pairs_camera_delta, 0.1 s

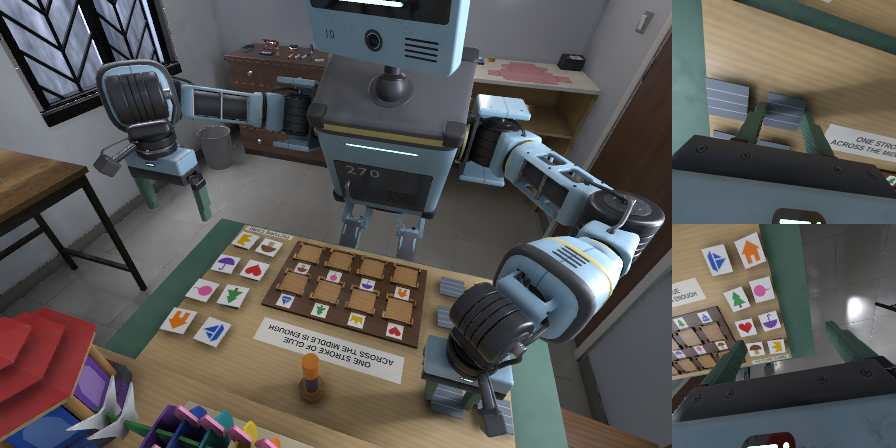R -303 -32 632, -2 77 64, -95 -20 22, 110. L 181 276 528, -2 77 64, -96 -19 19, 49. Base. Camera 1434, 2 -77 -64

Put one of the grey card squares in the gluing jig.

L: position x=+0 y=-2 z=-2 grip=-3 | base forward=+0 left=+0 turn_left=+0.0
